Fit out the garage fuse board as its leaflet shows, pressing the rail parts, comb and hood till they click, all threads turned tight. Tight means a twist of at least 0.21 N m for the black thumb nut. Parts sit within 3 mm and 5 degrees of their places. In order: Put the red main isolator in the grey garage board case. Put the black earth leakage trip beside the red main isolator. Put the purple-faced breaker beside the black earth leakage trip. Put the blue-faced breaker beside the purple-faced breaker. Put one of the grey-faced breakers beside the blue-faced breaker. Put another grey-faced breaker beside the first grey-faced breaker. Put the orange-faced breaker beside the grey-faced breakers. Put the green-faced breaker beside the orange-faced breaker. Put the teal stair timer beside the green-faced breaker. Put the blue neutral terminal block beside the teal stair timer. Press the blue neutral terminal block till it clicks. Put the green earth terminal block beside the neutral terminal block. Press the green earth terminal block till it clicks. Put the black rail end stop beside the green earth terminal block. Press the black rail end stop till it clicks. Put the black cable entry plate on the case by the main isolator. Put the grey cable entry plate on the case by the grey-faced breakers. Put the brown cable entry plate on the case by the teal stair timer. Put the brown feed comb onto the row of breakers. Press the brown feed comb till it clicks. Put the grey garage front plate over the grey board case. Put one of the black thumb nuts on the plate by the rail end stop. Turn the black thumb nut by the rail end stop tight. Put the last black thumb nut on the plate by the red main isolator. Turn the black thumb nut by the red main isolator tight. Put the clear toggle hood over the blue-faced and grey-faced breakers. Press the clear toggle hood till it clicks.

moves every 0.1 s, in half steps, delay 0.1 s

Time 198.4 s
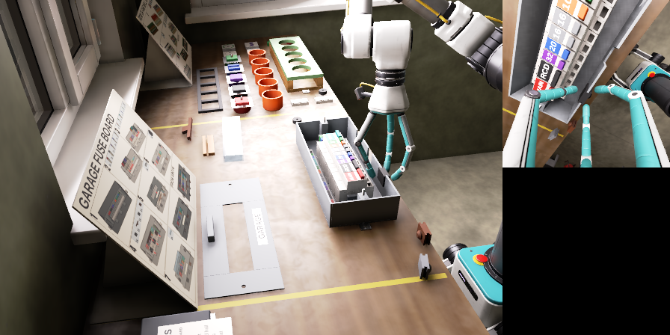C534 R565650459500598480599502510040t500473700i522513699m477513699e575559560

R502460495e511486499
R504444476502502499500
R508444452504506498500
R507458417508512498500
R509476389510516497500
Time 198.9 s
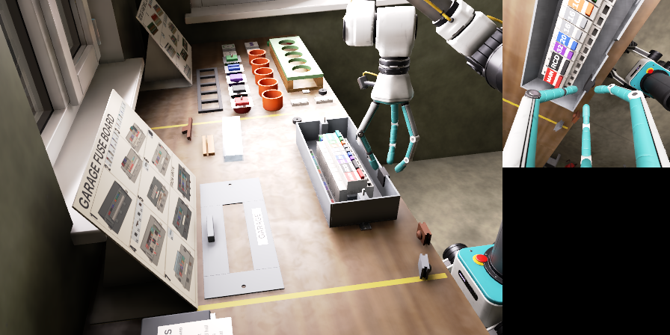C534 R566640452500598482600501507040t500473700i522513699m477513699e577553552

R510490373512516497500
R513496370512518497500e502490352
R511498370511518499500
R511498370511518499500
R511502370511518499500
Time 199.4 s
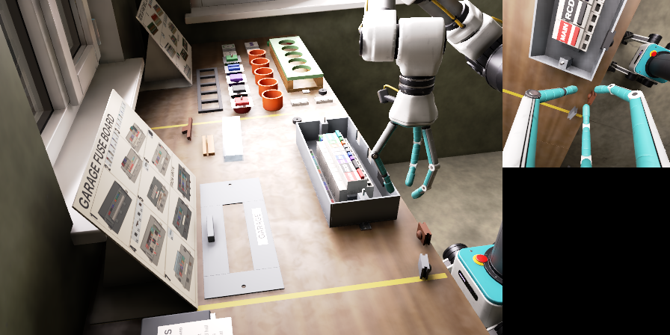C534 R567639427500600491600499494040t500473700i522513699m477513699e577550524

R510508373511518499500
R510520382509516500500
R510536395507516501500
R507550423505512502500
R505552451
